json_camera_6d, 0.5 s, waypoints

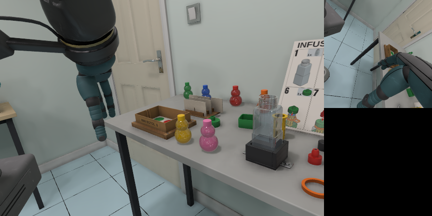R -90 21 319, 13 95 30, -19 -27 94, 81, tips 13 -10 103, 18 89 104, 3 90 105. Base. Camera 314, -13 -95 -29
{"arm": {"position": [-0.090, 0.021, 0.319], "rotation": [-0.974, 0.177, -0.141, -0.186, -0.271, 0.945], "gripper": 0.081, "thumb": [0.013, -0.010, 0.103], "index": [0.018, 0.089, 0.104], "middle": [0.003, 0.090, 0.105]}, "base": [0.000, 0.000, 0.000]}

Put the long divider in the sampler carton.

{"arm": {"position": [-0.090, 0.021, 0.320], "rotation": [-0.974, 0.176, -0.141, -0.185, -0.269, 0.945], "gripper": 0.081, "thumb": [0.013, -0.010, 0.103], "index": [0.018, 0.089, 0.104], "middle": [0.003, 0.090, 0.105]}, "base": [0.068, -0.088, -0.281]}
